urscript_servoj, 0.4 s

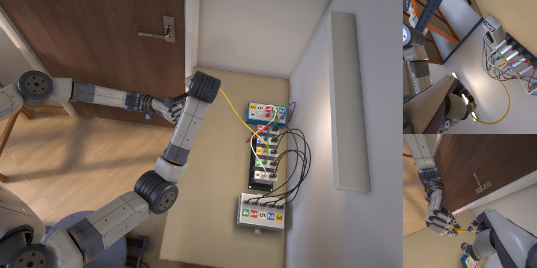R joints 65 12 -15 65 40 -98 -46, 707 -196 1112, 9 -20 -98, 53 84 -12, 17, tips 15 25 124, 15 69 125, 6 43 74, -10 40 66, -21 39 60. L joints 75 -1 -118 44 -113 -49 119, 707 -174 1044, 83 -54 17, 56 82 -14, 0, tips 15 -39 124, 16 -58 125, 7 -45 63, -10 -43 56, -22 -41 51. Torso joints 770. Base. Camera 276 -483 2000, 35 21 -91, 60 -80 4
servoj([1.1263, 0.2156, -0.2661, 1.1304, 0.6967, -1.7084, -0.7945]) # right
rq_move(211) # right
set_thumb([0.015, 0.025, 0.124]) # right
set_index([0.015, 0.069, 0.125]) # right
set_middle([0.006, 0.043, 0.074]) # right
set_ring([-0.010, 0.040, 0.066]) # right
set_little([-0.021, 0.039, 0.060]) # right
servoj([1.3009, -0.0134, -2.0639, 0.7594, -1.9781, -0.8590, 2.0850]) # left
rq_move(255) # left
set_thumb([0.015, -0.039, 0.124]) # left
set_index([0.016, -0.058, 0.125]) # left
set_middle([0.007, -0.045, 0.063]) # left
set_ring([-0.010, -0.043, 0.056]) # left
set_little([-0.022, -0.041, 0.051]) # left
set_torso([0.770])
set_base([0.000, 0.000, 0.0000])

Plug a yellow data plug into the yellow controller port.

servoj([1.1992, 0.2241, -0.4255, 0.9394, 0.8569, -1.6158, -0.8181]) # right
set_thumb([0.015, 0.024, 0.124]) # right
set_ring([-0.010, 0.040, 0.067]) # right
servoj([1.2839, -0.0251, -2.0933, 0.7234, -2.0247, -0.8515, 1.9469]) # left
rq_move(253) # left
set_thumb([0.017, -0.054, 0.119]) # left
set_index([0.018, -0.043, 0.119]) # left
set_middle([0.007, -0.044, 0.064]) # left
set_little([-0.021, -0.041, 0.051]) # left
set_base([0.000, 0.000, -0.0001])
